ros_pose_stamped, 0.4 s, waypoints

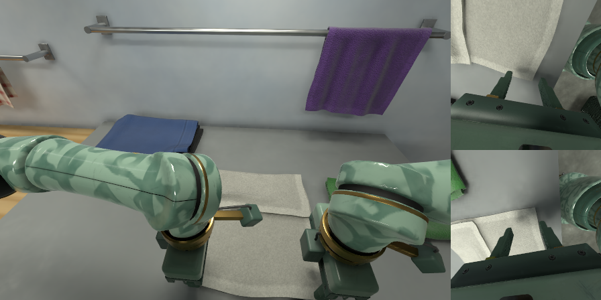R 377 -133 879, 9 -1 -100, -100 1 -9, 55. L 378 72 877, 9 1 -100, -100 0 -9, 55. Base. Head 5 38. Camera 209 8 1257, 79 7 -62, 9 -100 0
right_pose: {position: {x: 0.3768, y: -0.1331, z: 0.8788}, orientation: {x: -0.702, y: 0.711, z: -0.034, w: 0.028}}
right_gripper: {position: 0.0551}
left_pose: {position: {x: 0.3781, y: 0.0716, z: 0.8765}, orientation: {x: -0.707, y: 0.706, z: -0.030, w: 0.035}}
left_gripper: {position: 0.0554}
base: {forward: 0.0000, left: 0.0000, turn_left: 0.000}
head: {pan: 0.088, tilt: 0.662}

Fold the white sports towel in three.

right_pose: {position: {x: 0.3721, y: -0.1333, z: 0.8357}, orientation: {x: -0.704, y: 0.709, z: -0.034, w: 0.028}}
left_pose: {position: {x: 0.3732, y: 0.0724, z: 0.8328}, orientation: {x: -0.707, y: 0.705, z: -0.030, w: 0.034}}
head: {pan: 0.089, tilt: 0.663}
